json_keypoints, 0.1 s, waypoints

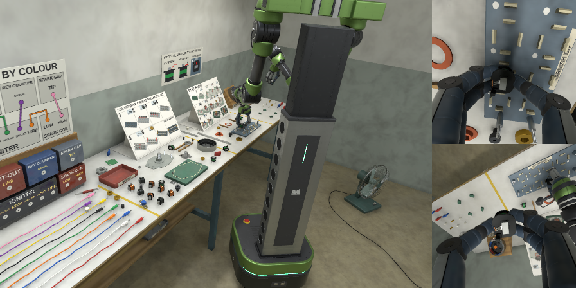R 514 -8 343, 27 3 -96, -49 86 -11, 15, tips 0 -18 145, 12 15 146, -12 15 146. L 485 165 34, 5 4 -100, -62 -78 -6, 15, tips 0 16 144, 12 -16 146, -12 -16 146. Base. Camera -1551 735 914, 88 -17 -45, -15 -99 9
{"right": {"points": [481.6, -11.1, 458.8, 522.3, -22.8, 345.2, 505.0, 7.7, 341.3], "thumb": [0.0, -17.5, 144.6], "index": [11.5, 15.0, 145.7], "middle": [-11.5, 14.9, 145.6]}, "left": {"points": [479.4, 161.1, 154.3, 473.9, 151.6, 33.5, 495.7, 179.2, 35.5], "thumb": [0.0, 16.3, 143.9], "index": [11.5, -16.1, 145.7], "middle": [-11.5, -15.9, 145.8]}, "base": [0.0, 0.0, 0.000]}

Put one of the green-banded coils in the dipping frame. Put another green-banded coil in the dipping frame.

{"right": {"points": [481.4, -10.8, 459.1, 518.8, -16.9, 344.8, 508.6, 1.2, 342.4], "thumb": [0.0, -8.3, 141.2], "index": [11.5, 7.3, 143.2], "middle": [-11.5, 7.3, 142.9]}, "left": {"points": [479.7, 161.2, 154.0, 472.5, 149.7, 33.1, 497.7, 181.6, 35.4], "thumb": [0.0, 19.5, 144.0], "index": [11.5, -19.6, 145.9], "middle": [-11.5, -19.2, 146.1]}, "base": [0.4, 0.3, 0.000]}
